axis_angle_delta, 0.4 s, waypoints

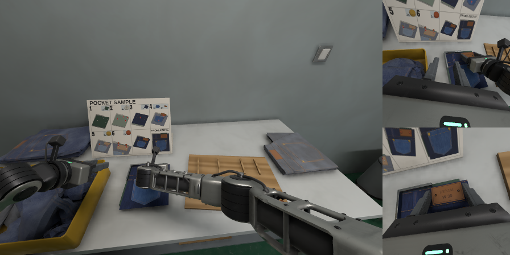R 591 62 832, 74 -6 -67, -8 -100 0, 75. L 515 240 976, 73 -31 -61, -39 -92 -1, 36. Base. Camera 127 -16 1362, 81 -15 -57, -18 -98 0

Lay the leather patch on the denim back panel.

right position: -0.1 0.0 -0.1; rotation: 1.00 0.04 -0.04 0.4; gripper: 9.0
left position: 0.1 0.0 -0.1
base: 0.0 0.0 0.0
